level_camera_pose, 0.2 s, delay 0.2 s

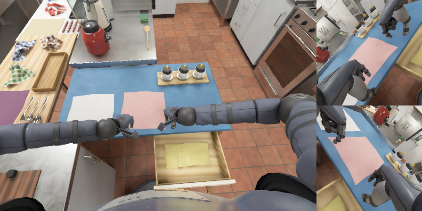R 59 693 330, 4 100 -8, -43 9 90, 22, tips 15 21 124, 15 72 126, 7 43 74, -10 40 66, -21 39 59. L -142 687 286, -2 100 -8, -28 -8 -95, 22, tips 15 -21 125, 15 -72 126, 6 -43 74, -10 -41 66, -21 -39 60. Base. Head -5 58. Camera 1610, 0 85 53, 100 0 0
R515673332504600492457509590022t500500500i500500500m500500500r500500500l500500500 L465672322498600492472492405022t500500500i500500500m500500500r500500500l500500500 B500500500 E500500

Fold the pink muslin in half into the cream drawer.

R508676334505599489458512590022l501500499 L454673329497599489474488404022
